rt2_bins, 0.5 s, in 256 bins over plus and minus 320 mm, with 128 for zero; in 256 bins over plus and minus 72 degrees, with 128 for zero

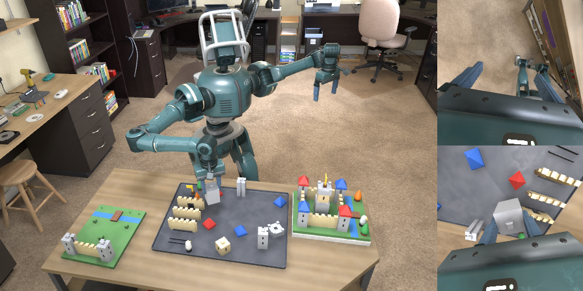R 424 -339 143, 0 0 -100, -26 -97 -1, 49. L 358 342 315, 0 0 -100, 0 -100 0, 110. Base. Camera 1262 -794 1006, -71 42 -57, 54 84 -5

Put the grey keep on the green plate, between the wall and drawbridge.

0 111 74 129 128 128 160 166 128 128 128 128 128 128 0 128 128 128
